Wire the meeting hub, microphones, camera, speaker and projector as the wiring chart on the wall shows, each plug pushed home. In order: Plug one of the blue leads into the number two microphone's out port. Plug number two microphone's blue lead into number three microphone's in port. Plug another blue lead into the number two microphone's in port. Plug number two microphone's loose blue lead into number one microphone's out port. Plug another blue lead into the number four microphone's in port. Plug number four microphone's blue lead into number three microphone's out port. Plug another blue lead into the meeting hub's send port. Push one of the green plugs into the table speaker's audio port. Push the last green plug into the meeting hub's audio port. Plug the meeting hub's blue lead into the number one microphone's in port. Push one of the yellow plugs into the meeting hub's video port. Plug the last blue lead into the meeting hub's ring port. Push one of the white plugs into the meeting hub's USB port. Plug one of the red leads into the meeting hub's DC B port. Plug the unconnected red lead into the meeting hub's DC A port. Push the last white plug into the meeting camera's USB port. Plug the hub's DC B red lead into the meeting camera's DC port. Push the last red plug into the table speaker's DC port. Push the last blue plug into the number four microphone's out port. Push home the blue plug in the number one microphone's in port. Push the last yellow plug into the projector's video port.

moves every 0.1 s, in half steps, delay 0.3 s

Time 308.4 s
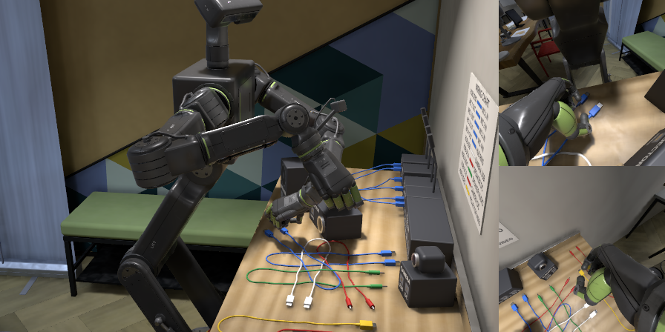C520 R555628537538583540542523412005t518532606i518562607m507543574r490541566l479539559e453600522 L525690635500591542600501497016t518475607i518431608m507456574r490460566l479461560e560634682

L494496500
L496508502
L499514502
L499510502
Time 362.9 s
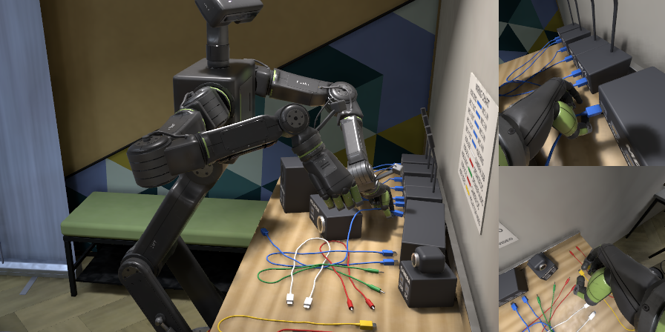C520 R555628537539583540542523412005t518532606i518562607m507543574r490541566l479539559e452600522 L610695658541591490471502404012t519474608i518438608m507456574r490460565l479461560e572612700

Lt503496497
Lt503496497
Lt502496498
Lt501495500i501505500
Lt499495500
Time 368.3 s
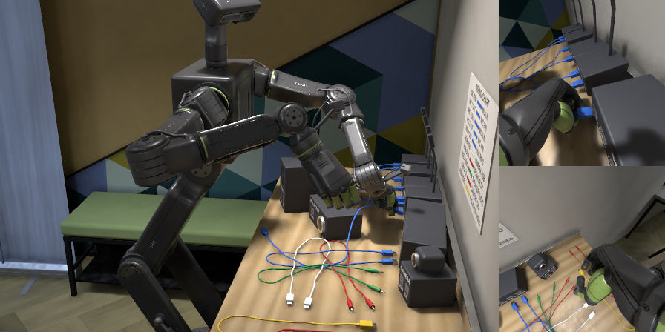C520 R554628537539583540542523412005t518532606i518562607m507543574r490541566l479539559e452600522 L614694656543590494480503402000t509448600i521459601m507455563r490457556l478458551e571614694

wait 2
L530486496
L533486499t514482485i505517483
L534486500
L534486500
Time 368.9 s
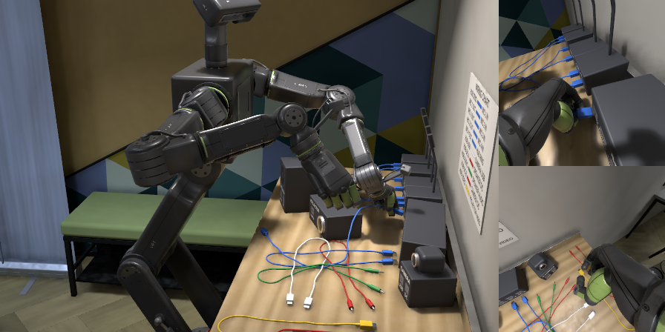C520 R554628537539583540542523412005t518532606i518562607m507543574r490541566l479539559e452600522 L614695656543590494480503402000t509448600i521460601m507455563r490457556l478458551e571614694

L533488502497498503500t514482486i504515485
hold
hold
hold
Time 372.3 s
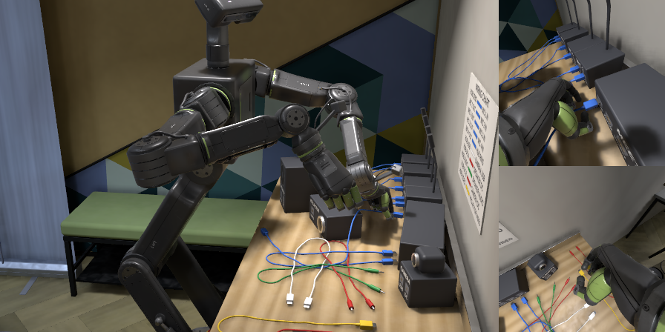C520 R555628537538583540542523412005t518532606i518562607m507543574r490541566l479539559e452600522 L609693652541591489471502404013t519473606i517433608m506456574r490460566l478460559e571612696

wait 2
L497502503t500495500i501505500
L496504502498502499500
L497504500i501505500
Li500505500
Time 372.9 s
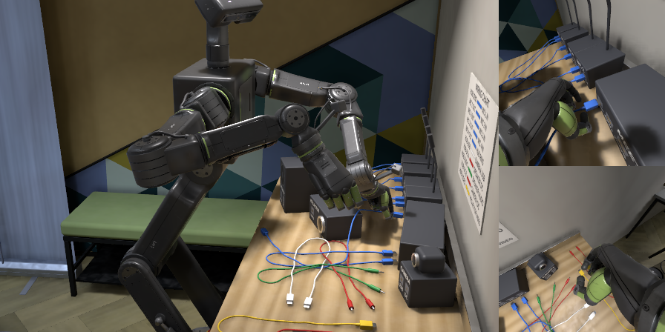C520 R555628537538583540542523412005t518532606i518562607m507543574r490541566l479539559e452600522 L609693652541591489471501404013t518473606i517433608m506456574r490460566l478460559e572612696

Lt500499500i500505500
Lt499498500i500505500
Lt500497500i501505500
Lt500496500i501505500
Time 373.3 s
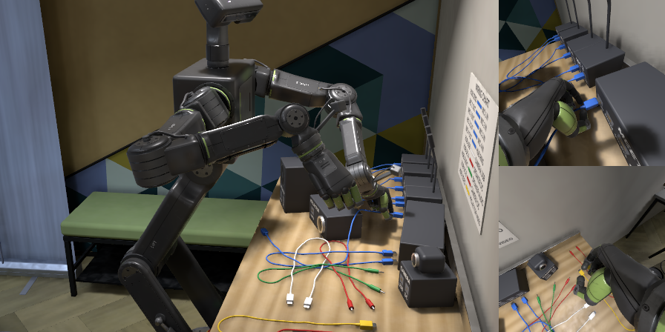C520 R555628537539583540542523412005t518532606i518562607m507543574r490541566l479539559e452600522 L608694652541590488470501405005t518468606i518440608m506457574r490460566l478460559e571612696

Li501505499
Lt500502500i500505499
L503496503500498500500i500505499
L507494501500494500500t501493496i501507496m500500499r500500499
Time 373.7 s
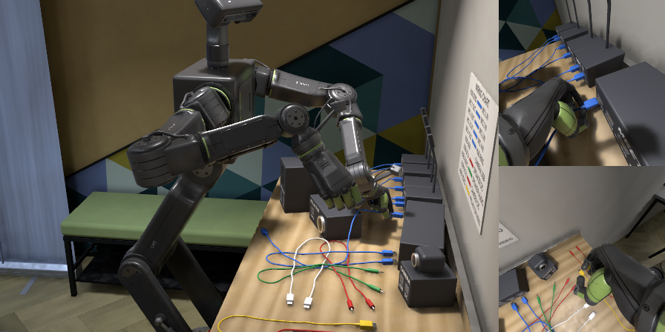C520 R555628537539583540542523412005t518532606i518562607m507543574r490541566l479539559e452600522 L608694652541590488470501405000t517465607i519446609m506457574r490460566l478460559e571612696

L508494497500494500500t502484492i503512491m500500497r500500497l500500498
L512492495500494500500t503479488i504516487l501500497
L514490493500494500500i504517487m500500497r500500497
L515490492498494499500m500500497r500500497l501499498
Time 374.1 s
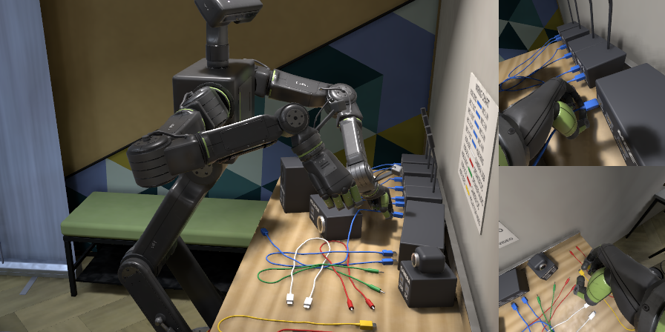C520 R555628537539583540542523412005t518532606i518562607m507543574r490541566l479539559e452600522 L609694652541591490473501404000t517465606i519449608m506457574r490460565l478460559e571613696

L516490490498494499500m500500497l501500498
L516488488498494499500m500500497r500500497l500500498
L517488486498494499500i504517488m500500497l500500498
L517488483500494497500t503483490m500500497r500499497l500500498
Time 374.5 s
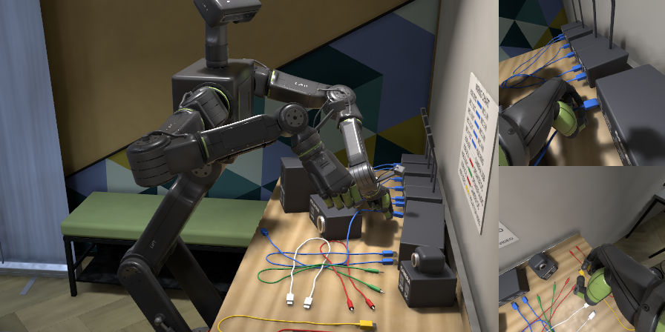C520 R555628537539583540542523412005t518532606i518562607m507543574r490541566l479539559e453600522 L609694652541591492477501403000t517462605i519449607m506456571r490460561l479460556e571613694

L519488482500496497500
L517490480497496497500m500500497r500499498l500499498
L519490482
hold
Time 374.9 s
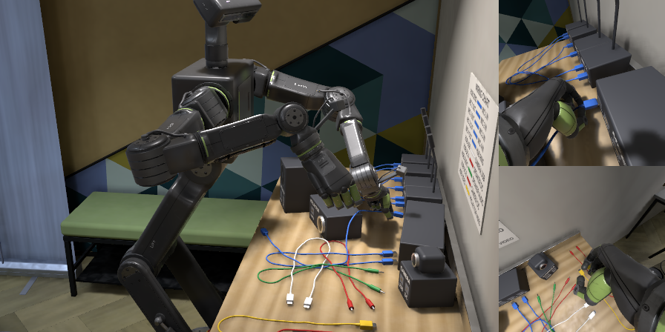C520 R554628538539583540542523412005t518532606i518562607m507543574r490541566l479539559e453600522 L609694651541591495483502402000t517461605i519447607m506455568r490460558l479460553e570614691

L519490484m500500497r499499499l500499499
hold
hold
Lm500500499r500498499
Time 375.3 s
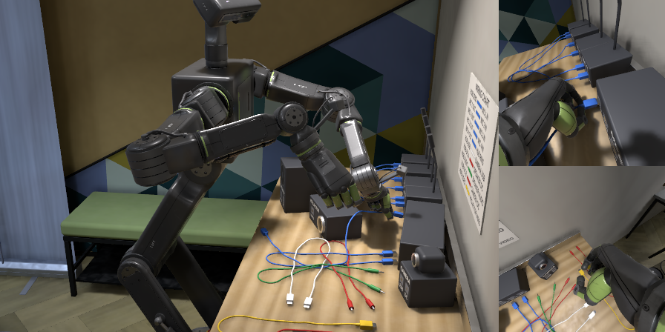C520 R554628538539583540542523412005t518532606i518562607m507543574r490541566l479539559e452600522 L609694651542591495485501401000t516460605i519446608m507455566r490459557l478459552e570615690

L520490486500504500500
L522492487500506500500
L523494488498508499500
L525494490498510499500
L528494492498510499500
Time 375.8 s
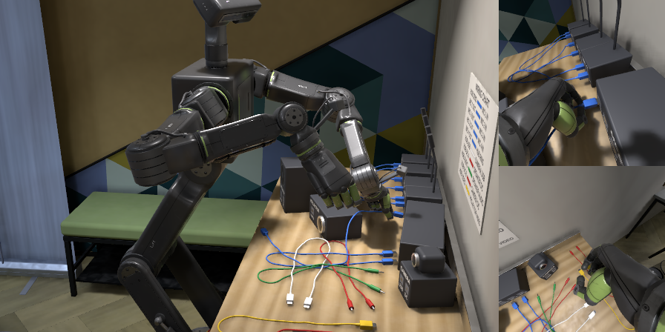C520 R554628538539583540542523412005t518532606i518562607m507543574r490541566l479539559e452600522 L609694651542591495485502401000t516459605i519446608m507455563r490457556l478458551e570615690

L529496494498508499500
L531496495498508499500
L531498495498508499500
L531496495498508499500
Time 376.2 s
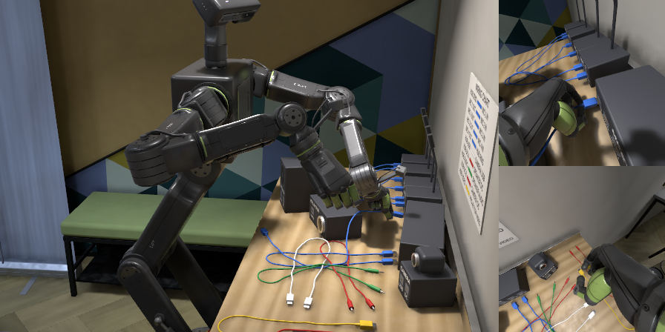C520 R554628537539583540542523412005t518532606i518562607m507543574r490541566l479539559e452600522 L609694651541591493480501402000t517460604i519446607m507455563r490457556l478458551e570614691

hold
L529494494
hold
hold
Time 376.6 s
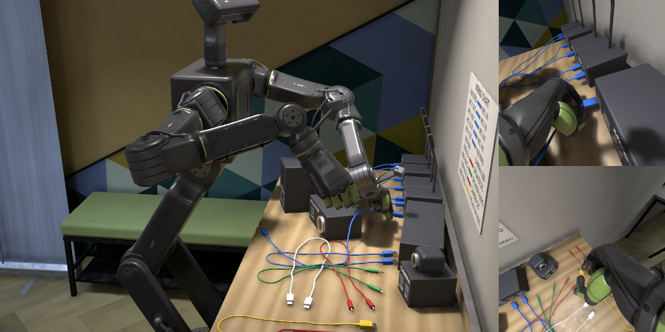C520 R554628537539583540542523412005t518532606i518562607m507543574r490541566l479539559e453600522 L609694651541591491476502403000t517460604i519446607m507455563r490457556l478458551e570614693

hold
L529492494
L531494495
L532494493
L534494495
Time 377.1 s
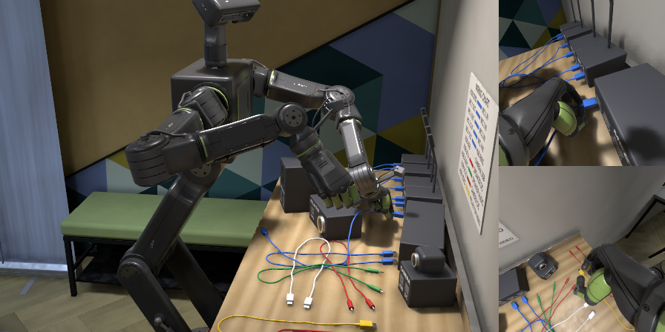C520 R554628537539583540542523412005t518532606i518562607m507543574r490541566l479539559e453600522 L609695651541591491476501403000t516460604i519447607m507455563r490457556l478458551e571614693

L534494495
hold
L529494494
hold
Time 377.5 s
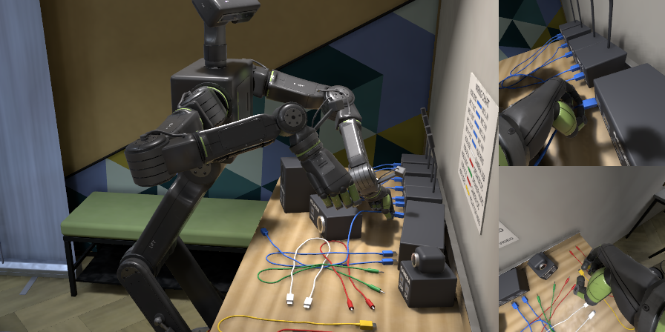C520 R554628538539583540542523412005t518532606i518562607m507543574r490541566l479539559e453600522 L610695652541591491476501403000t516460604i519447607m507455563r490457556l478458551e571614693

hold
hold
hold
L525490493
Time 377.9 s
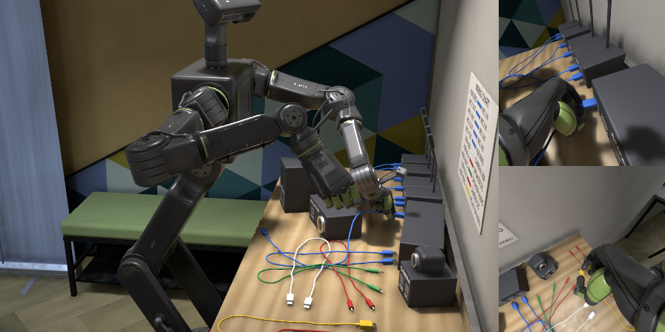C520 R554628537539583540542523412005t518532606i518562607m507543574r490541566l479539559e452600522 L611695652541591491476501403000t516460604i519447607m507455563r490457556l478458551e571614693

L526490491
L525490490
L526490488
hold
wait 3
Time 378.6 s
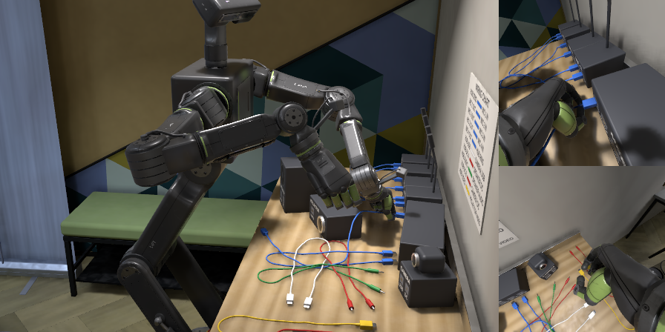C520 R554628538539583540542522412005t518532606i518562607m507543574r490541566l479539559e453600522 L611695651541591491476501403000t516460604i519447607m507455563r490457556l478458551e570614693

hold
L518492494498504499500t504487493i504516490m500500501r500501501
L510494498498506499500t503496498i501506496m500499503r500502503l500500502
L503496500500508500500t502507503i499493500m500503507r500503508l501503505
L496496502500508500500t502511503i499489501m500503508r500501505l501503507
L493492505t501512503i499488501m500501508r500501503
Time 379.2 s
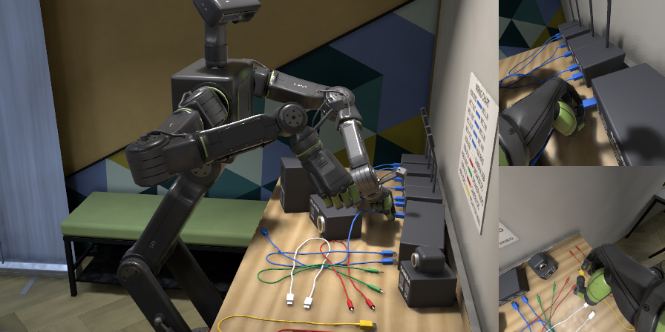C520 R554628537539583540542523412005t518532606i518562607m507543574r490541566l479539559e452600522 L611695651542590490475501403000t516460604i519447607m507455563r490457556l478458551e570614693

L492488509502504501500t500507501i499491501m499499507r500500502l500500504
L492490509t500502499i500497500m499498506
Li500501500r500500502
Lm500499500r500500502
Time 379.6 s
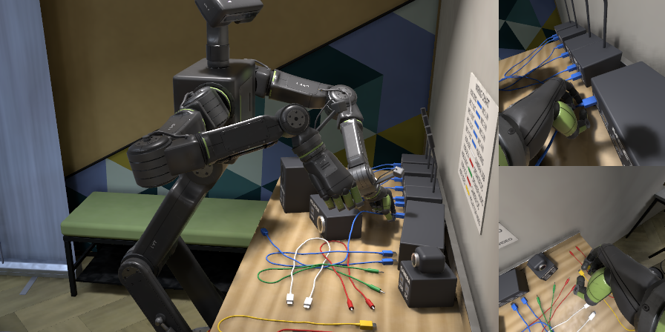C520 R555628537538583540542523412005t518532606i518562607m507543574r490541566l479539559e452600522 L610695651542590488471501404007t518469607i518437608m507458571r490459562l479461558e571613695

Lt500499500m500500498r500500502
hold
hold
hold
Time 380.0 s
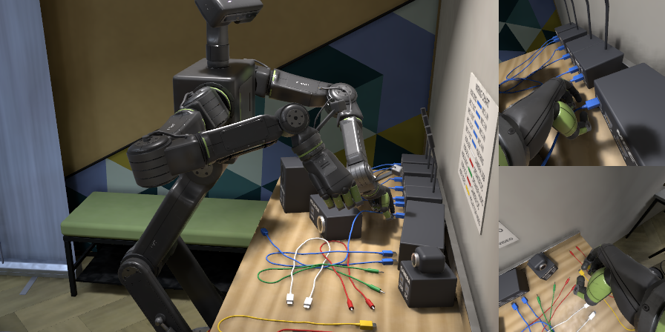C520 R555628537539583540542523412005t518532606i518562607m507543574r490541566l479539559e452600522 L609694652541591489470502405011t518471606i518434608m506456576r490460565l478461560e572612696

L497488503
L493476505
L490466505
L489462506
L490466505
L493476505
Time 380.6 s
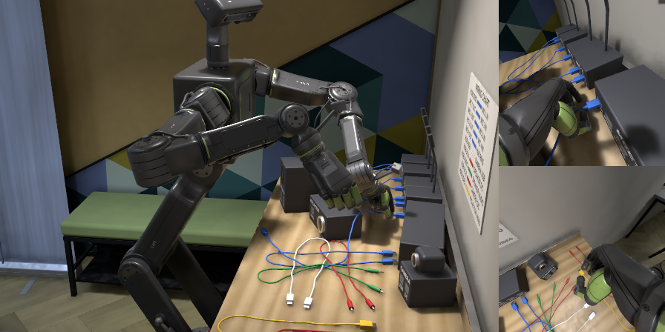C520 R555628537538583540542523412005t518532606i518562607m507543574r490541566l479539559e452600522 L609692652541591489470502405010t518470606i518435608m506456574r490460566l478461560e572611697

L496488502
hold
hold
hold
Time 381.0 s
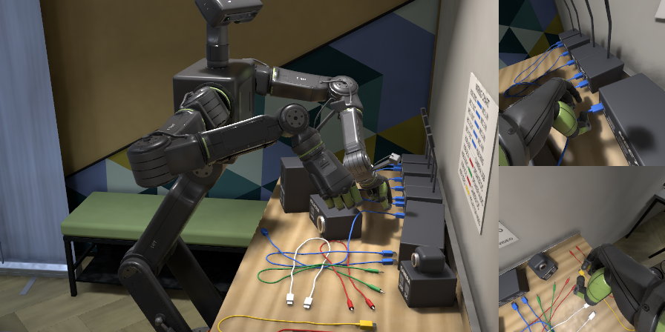C520 R555628537539583540542523412005t518532606i518562607m507543574r490541566l479539559e452600522 L607685653541591488470502405010t518470606i518435608m506456574r490460566l478461560e573607699

L497498503
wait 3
Lt500501501i499499502
Lt500507509i499491511m500500511
Lt501522517i500477517m499486534
Lt500533516i504466514m499464547
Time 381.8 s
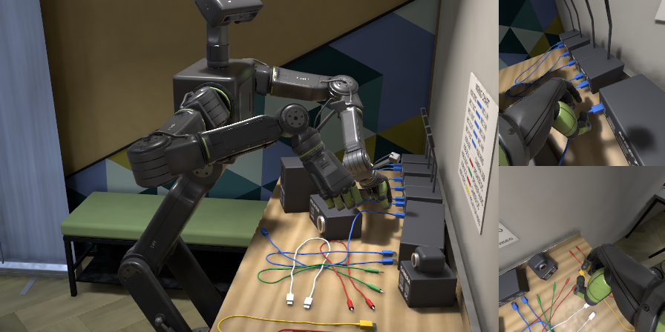C520 R555628537538583540542523412005t518532606i518562607m507543574r490541566l479539559e452600522 L607685653541591489470502405010t518471607i518435608m506456574r490460566l478461560e573606699

Lt498533507i505470504m501443537
Li506484499m501456517
Lt497510498m501470502
Li502497499
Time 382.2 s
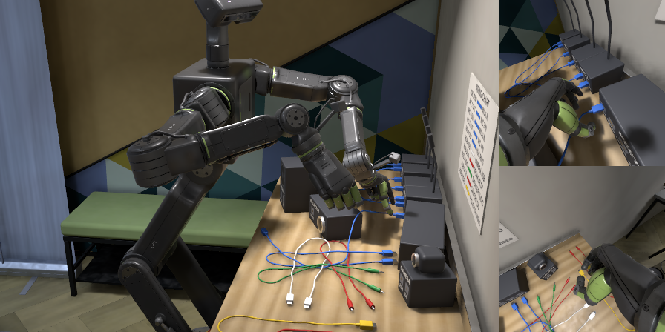C520 R555628537538583540542523412005t518532606i518562607m507543574r490541566l479539559e452600522 L607685653541591489470502405063t518497625i519404626m505435617r490460566l478461560e573606699

Lm500494500
hold
hold
hold
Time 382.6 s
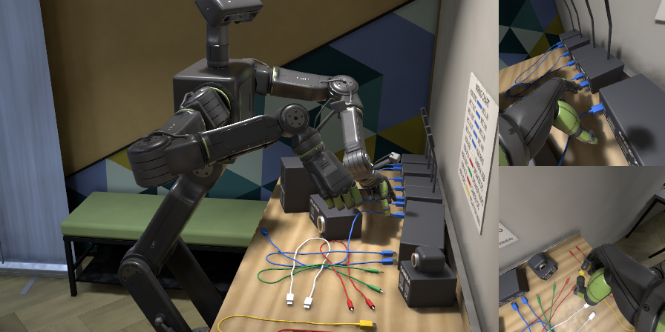C520 R555628537538583540542523412005t518532606i518562607m507543574r490541566l479539559e452600522 L607685653541591489470502405096t515512623i523395624m506394625r490460566l478461560e573606699

hold
L497488516497502500500t500496501i500503501m500502500
L495476533496506499500t500483502i500515501m500512500
L493460554496510499500
L489448570494514500500t500486501i500511500m500511500
L487442579492516501500t500490500i500510500m500512500
L486438586492518501500t500489500i500511500m500512500
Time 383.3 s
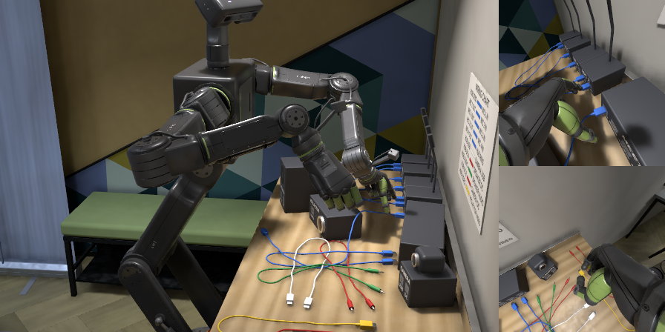C520 R555628537538583540542523412005t518532606i518562607m507543574r490541566l479539559e452600522 L607683656541590486468500405093t515507624i523400626m506398626r490460566l478461560e573604703

L485436588492518501500t500488500i500511500m500512500
L488436587492516501500t500490500i500511500m500512500
L488436587492516501500t500491500i500512500m500512500
L486438586493518502500t500491500i500513500m500512500
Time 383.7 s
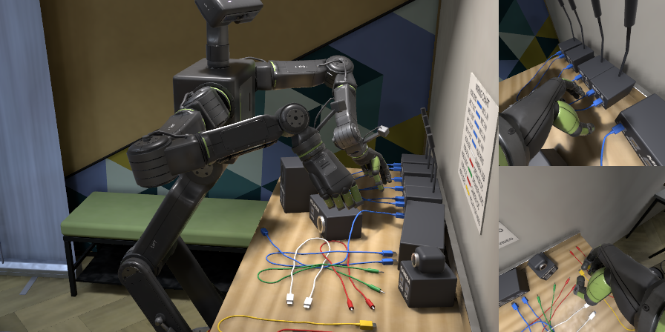C520 R555628537539583540542523412005t518532606i518562607m507543574r490541566l479539559e452600522 L604671671538589477457495410060t515490625i523416626m506414626r490460566l478461560e571593726

L488438587493518502500t500490500i500506500m501511500
L488436587492518501500t500495500i500505500m501506500
L486438586492518501500t500499499m500501499
L488436587492518503500t501491497i500506498m500504498r500500499l501500499
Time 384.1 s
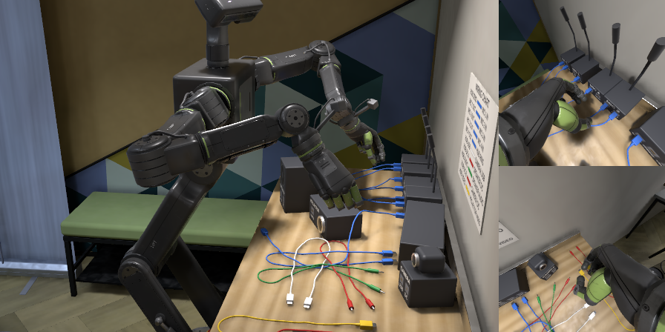C520 R555628537539583540542523412005t518532606i518562607m507543574r490541566l479539559e452600522 L602657689534588467446489417033t515478625i523431626m506429626r490460566l478461560e558585753

L488436587492516503500t500498500i500501500m500501500r500500501l501500500
L488436587493518502500
L486442580493518502500r500500501
L489448570495516503500t500501500i500499500
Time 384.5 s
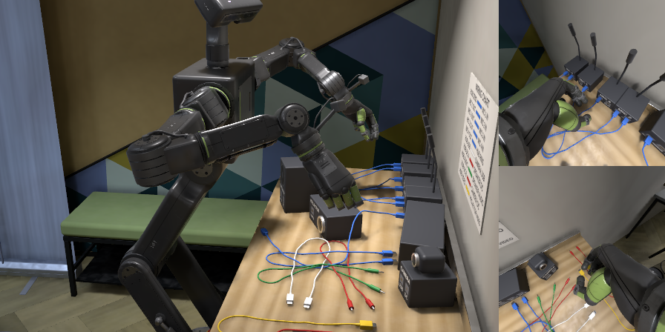C520 R555628537539583540542523412005t518532606i518562607m507543574r490541566l479539559e452600522 L599644707528586457436483425021t515471624i523437625m506435625r490460566l479461560e534587775

L492460552496512502500
L495474533
L497488516500504500500
hold
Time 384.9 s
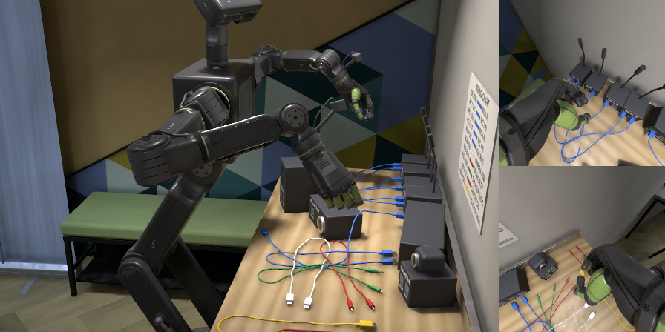C520 R555628538539583540542523412005t518532606i518562607m507543574r490541566l479539559e452600522 L597631724520584449427478435020t515471625i523436626m507436625r490460566l479461560e513597784

hold
hold
hold
hold
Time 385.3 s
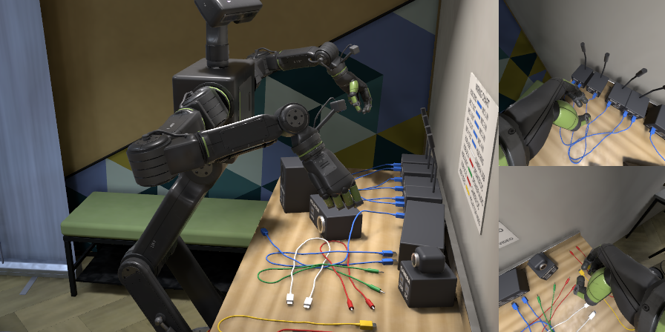C520 R555628537539583540542523412005t518532606i518562607m507543574r490541566l479539559e452600522 L596628728518583448425477438020t515471624i523436626m507436625r490460566l479461560e510599785

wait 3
B498501504
L500498500 B494505513
B486511527
B479517542
B472521555
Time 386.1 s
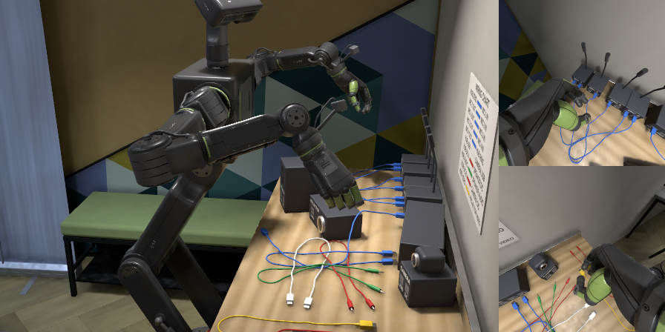C520 R556628539538583541543523413005t518532606i518562607m507543574r490541566l479539559e454600523 L595628730519584449426478436020t515471624i523436626m507436625r490460566l479461560e507599786

B467524564
L496498502 B464526569
B462527573
B463527573
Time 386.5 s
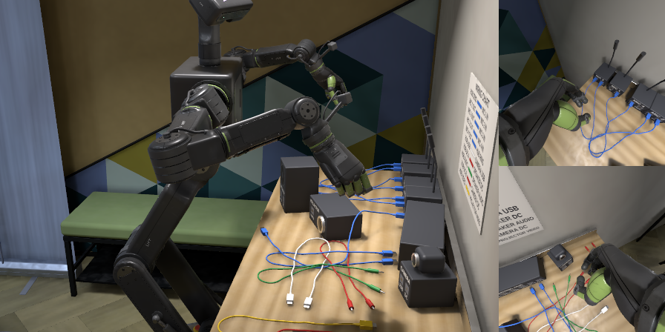C520 R562628560532583545554523419005t518532606i518562607m507543574r490541566l479539559e461600529 L576628755525584451435477428020t515471624i523436626m507436625r490460566l479461560e487600796

B464526570
B467524564
B472520556
B479516543
